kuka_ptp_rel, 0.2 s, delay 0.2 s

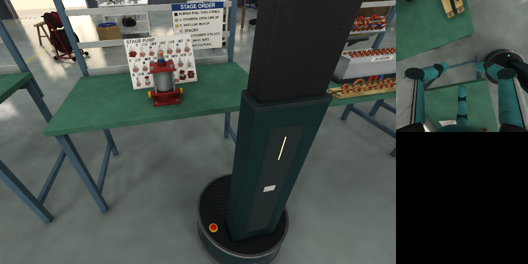R joints 64 31 100 12 -82 169, 337 -467 1052, 11 -13 -98, -64 75 -18, 60, tips 0 -39 152, 33 19 153, -33 19 152. Torso joints 763. Base. Camera -584 349 1328, 78 -14 -62, -20 -98 -3

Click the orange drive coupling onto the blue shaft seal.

PTP_REL {A1 -0.06, A2 -0.32, A3 -0.07, A4 -0.03, A5 0.39, A6 -0.04}
GRIP(60.5)
SET_torso({t1 9.0})
